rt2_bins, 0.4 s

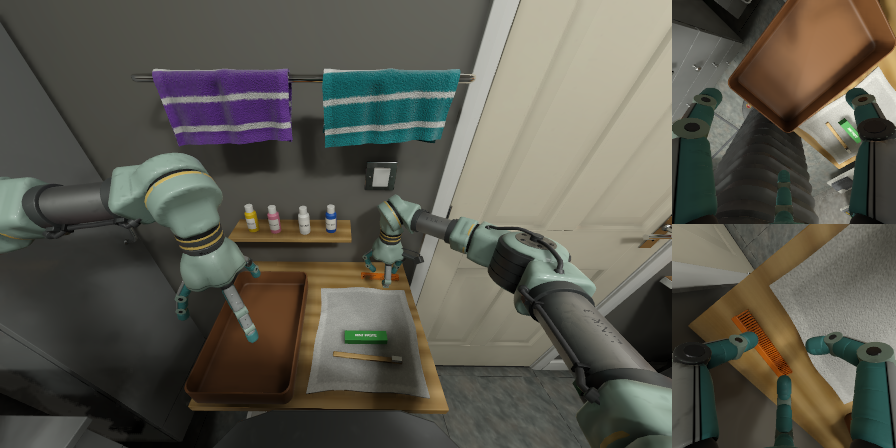R 609 -151 50, 0 0 -100, -44 90 0, 57, tips 0 -41 143, 30 17 136, -29 17 136. L 374 199 230, 0 -1 -100, 96 -27 0, 142, tips 0 82 147, 71 -41 147, -71 -41 147. Base. Head 0 35. Camera 115 1 598, 82 0 -58, 0 -100 0

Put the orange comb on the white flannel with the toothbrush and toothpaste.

0 137 128 122 128 128 128 182 128 130 126 127 128 127 128 128 127 128 128 128 128 128 128 0 128 128 128 128 128 128 128 128 128 128 128 128 128 128
